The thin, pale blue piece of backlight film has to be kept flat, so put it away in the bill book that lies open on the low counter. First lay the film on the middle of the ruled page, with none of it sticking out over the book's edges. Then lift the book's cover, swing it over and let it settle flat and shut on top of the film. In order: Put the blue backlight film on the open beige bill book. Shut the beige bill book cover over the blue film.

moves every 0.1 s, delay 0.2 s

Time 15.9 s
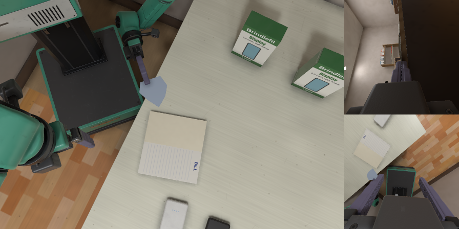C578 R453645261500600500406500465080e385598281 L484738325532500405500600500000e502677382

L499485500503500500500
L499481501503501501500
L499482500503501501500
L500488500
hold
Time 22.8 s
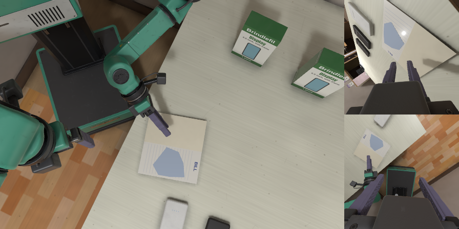C578 R453645261500600500406500465080e385598281 L500722285550569448484566573024e514666373

L511512522509513493500
L506519512507511495500
L502518505505508497500
L500512501503505498500
L499505500
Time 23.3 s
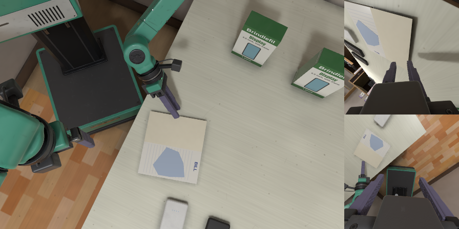C578 R453644261500600500406500465080e385598281 L507728298545572447511554583024e519651381

hold
hold
L499502500
L499504499500500499500
L498506498
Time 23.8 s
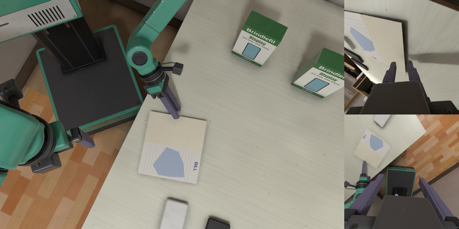C578 R453645261500600500406500465080e385598281 L508731299544573447516552584024e519652381

L498505497
L498503496
L498501496
L499500496
L499499496
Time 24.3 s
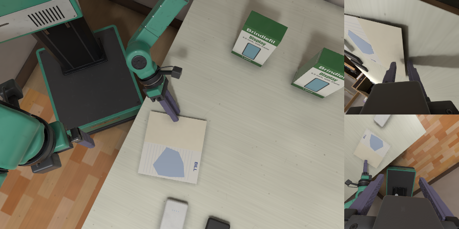C578 R453645261500600500406500465080e385598281 L507734297544572447516551584024e518655380

L499498497
L499497498
L499494499
L499492500
L499489499500500501500
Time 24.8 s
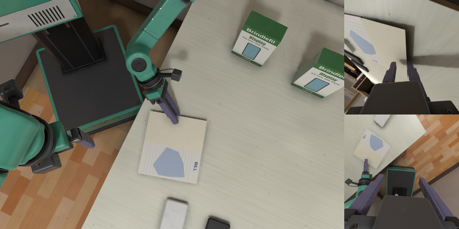C578 R453645261500600500406500465080e385598281 L507734295544573447516551584024e518657379

L499487498500501503500
L498485496501502503500
L498486496
L498491498500501501500
L499496499
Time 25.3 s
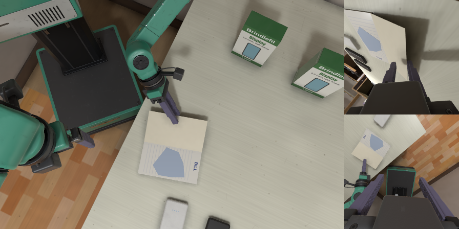C578 R453645261500600500406500465080e385598281 L507728294541574447516551585024e519652380

hold
hold
L499495498500500500500
L498490494501500501500
L497483488502501502500
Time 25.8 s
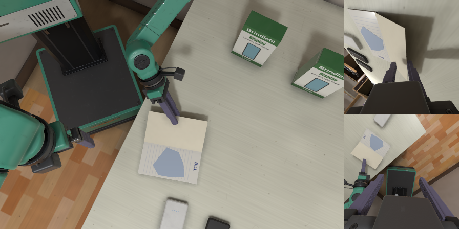C578 R453645261500600500406500465080e385598281 L507726293540575447516551584024e520651380

L495479481504502503500
L495480475509502502500
L495484472515502502500
L494490472518502501500
L493494473518501500500
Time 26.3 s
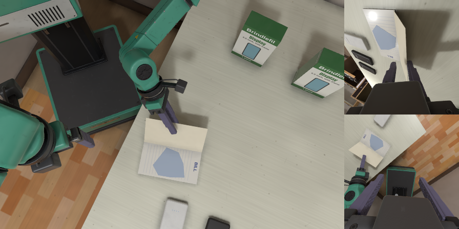C578 R453644261500600500406500465080e385598281 L505717284536581454516543589024e520653375

L493499476517500496500
L494502479517500493500e481514446
L494504479516499491500
L495506478515499489500
L495510477515500489500
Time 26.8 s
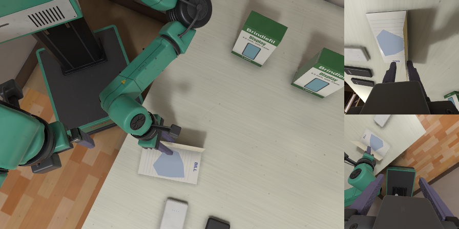C578 R453645261500600500406500465080e385598281 L502716270540590483518510598024e513666349

L495514477515501489500
L495517479514501489500
L495520481513502490500
L496521485511502491500
L497520489508502493500
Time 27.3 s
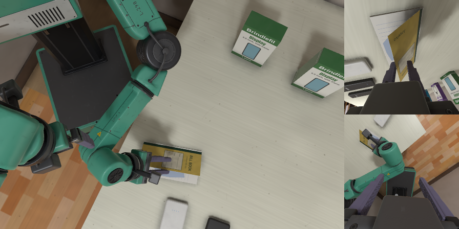C578 R453645261500600500406500465080e385598281 L500724258558581508518478596024e494667323

L499515493504502496500
L500510496501501498500
hold
hold
hold
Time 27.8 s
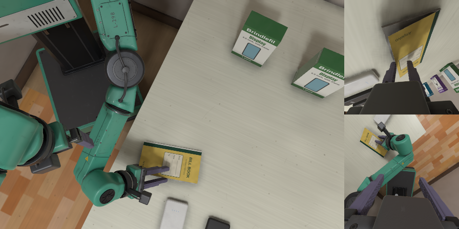C578 R453644261500600500406500465080e385598281 L499732253565574516517465592024e475666313

hold
hold
hold
L500500502
hold
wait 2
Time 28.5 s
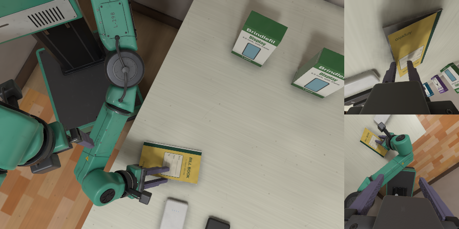C578 R453645261500600500406500465080e385598281 L499732253565574515517466592024e475666313

L500501501
L500503500
L500503500
L499502500
L499501500
L499500499
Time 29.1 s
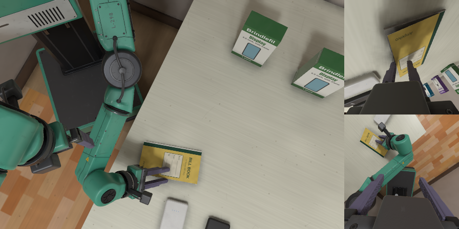C578 R453645261500600500406500465080e385598281 L499734252565574515517466592024e473666313

L499499499
L499499499
L499499498
L499498497
L499492497
